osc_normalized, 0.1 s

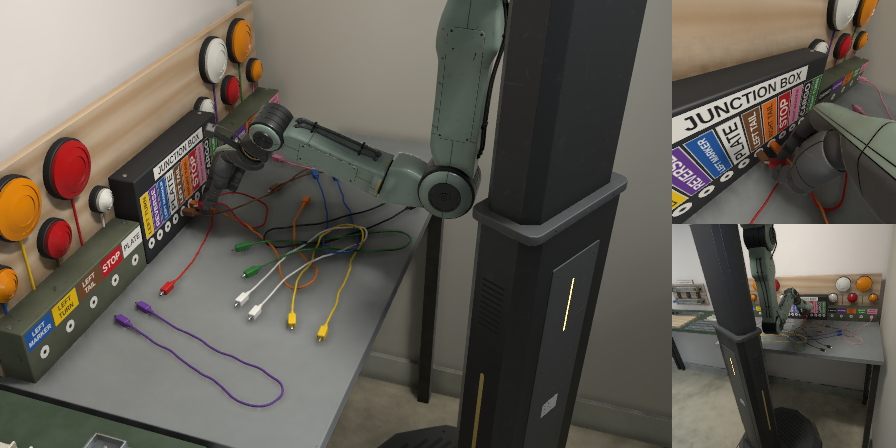R 531 227 74, 19 47 -86, 84 -53 -10, 0, tips 19 44 148, 22 71 150, 8 54 75, -13 51 68. Base. Camera -670 940 880, 63 -56 -54, -67 -74 -1

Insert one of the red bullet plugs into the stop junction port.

[0.018, -0.039, 0.000, 0.003, 0.011, -0.110, 0.99, 0.006, 0.000, 0.005, 0.000, 0.000, 0.000, 0.000, 0.000, 0.000, 0.000, 0.000, 0.000, 0.000, 0.000, 0.000]
